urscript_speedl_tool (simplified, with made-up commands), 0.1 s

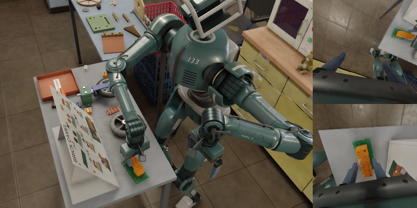R -35 1055 706, 0 100 1, -83 0 -56, 43. L 196 851 573, 0 100 0, -58 0 82, 110. Base. Camera 1129, 4 71 70, 100 -5 0

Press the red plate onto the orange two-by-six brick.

right: speedl(in_tool([-0.145, -0.030, -0.074, 0.00, 0.00, 0.00]), a=5)
right: rq_move(155)
left: speedl(in_tool([0.000, 0.000, 0.000, 0.00, 0.00, 0.00]), a=5)
left: rq_move(0)
set_base([0.000, 0.000, 0.00])
